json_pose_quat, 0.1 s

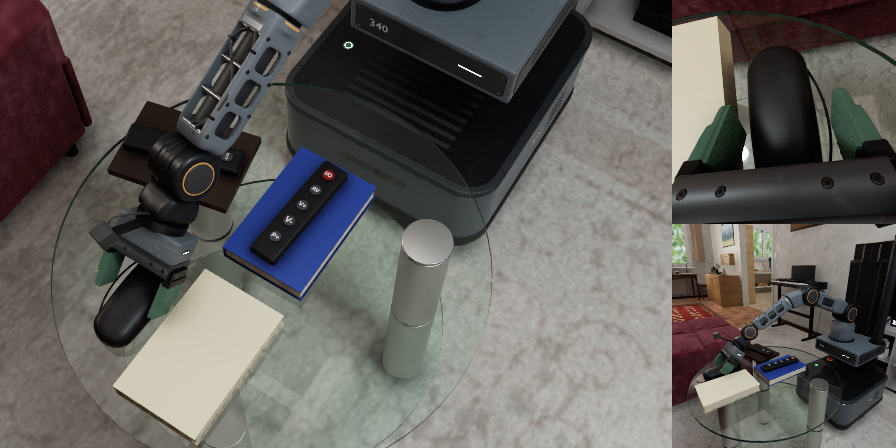R 793 -65 41, 73 0 -68, 0 -100 0, 78. Camera 1111 434 1187, -42 -25 -87, -54 84 2
{"arm": {"position": [0.793, -0.065, 0.041], "rotation": [0.000, -0.917, 0.001, -0.398], "gripper": 0.078}}

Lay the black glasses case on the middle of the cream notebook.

{"arm": {"position": [0.793, -0.065, 0.034]}}
